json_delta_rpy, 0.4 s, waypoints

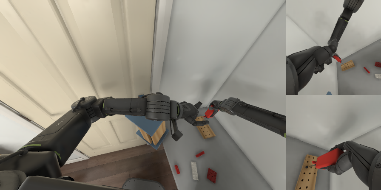R 588 -414 1012, 0 -13 -99, 99 -15 2, 37, tips 10 19 104, 27 65 108, 8 72 108, -12 58 104, -23 56 92. L 362 -151 1219, 8 -30 -95, -49 82 -30, 0, tips 62 -73 57, 18 -35 53, -1 -75 65, -8 -31 49, -17 -31 46. Base. Camera 134 7 1597, 68 8 -73, 12 -99 0

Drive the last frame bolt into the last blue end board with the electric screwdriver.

{"right": {"position": {"x": 2.1, "y": 1.2, "z": -4.5}, "rotation": {"roll": 0.0, "pitch": -0.1, "yaw": 0.0}, "grip": 0.28, "thumb": {"thumb_x": 4.0, "thumb_y": 31.8, "thumb_z": -12.1}, "index": {"index_x": -2.7, "index_y": -10.6, "index_z": -0.9}, "middle": {"middle_x": -2.8, "middle_y": -22.7, "middle_z": -6.0}, "ring": {"ring_x": 0.2, "ring_y": -2.0, "ring_z": -0.6}, "little": {"little_x": 0.1, "little_y": 0.0, "little_z": 0.0}}, "left": {"position": {"x": -0.2, "y": 0.2, "z": 0.0}, "thumb": {"thumb_x": 0.1, "thumb_y": 0.0, "thumb_z": 0.0}, "index": {"index_x": 0.0, "index_y": 0.0, "index_z": 0.1}, "middle": {"middle_x": 0.3, "middle_y": 0.6, "middle_z": -0.8}, "ring": {"ring_x": -0.1, "ring_y": 0.1, "ring_z": 0.1}, "little": {"little_x": 0.1, "little_y": 0.0, "little_z": -0.1}}, "base": {"forward": 0.1, "left": 0.0, "turn_left": 0.0}}
